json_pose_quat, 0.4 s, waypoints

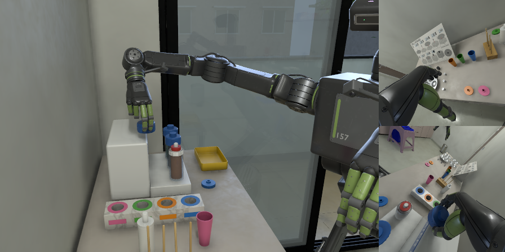R 469 -507 250, -1 1 -100, 36 93 0, 51, tips 16 13 124, 24 80 125, 6 79 125, -10 42 56, -22 41 51. L 450 157 276, 0 0 -100, -100 0 0, 96, tips 15 12 123, 21 -106 124, 4 -106 125, -13 -107 122, -28 -104 102. Base. Camera 925 315 553, -58 -75 -32, -79 61 0
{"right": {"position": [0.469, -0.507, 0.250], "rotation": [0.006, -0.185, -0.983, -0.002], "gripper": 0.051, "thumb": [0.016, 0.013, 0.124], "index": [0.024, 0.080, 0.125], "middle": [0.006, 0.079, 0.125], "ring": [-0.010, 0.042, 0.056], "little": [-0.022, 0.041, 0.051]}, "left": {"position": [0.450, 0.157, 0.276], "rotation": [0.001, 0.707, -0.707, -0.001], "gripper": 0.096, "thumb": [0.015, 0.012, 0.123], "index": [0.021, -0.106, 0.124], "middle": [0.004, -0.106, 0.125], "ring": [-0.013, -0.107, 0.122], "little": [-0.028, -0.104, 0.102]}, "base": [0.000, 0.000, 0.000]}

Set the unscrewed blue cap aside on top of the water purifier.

{"right": {"position": [0.498, -0.521, 0.237], "rotation": [0.003, -0.322, -0.947, -0.001], "gripper": 0.036, "thumb": [0.016, 0.036, 0.120], "index": [0.023, 0.068, 0.123], "middle": [0.006, 0.069, 0.122], "ring": [-0.011, 0.043, 0.056], "little": [-0.021, 0.041, 0.051]}, "left": {"rotation": [0.001, 0.707, -0.707, 0.000]}}
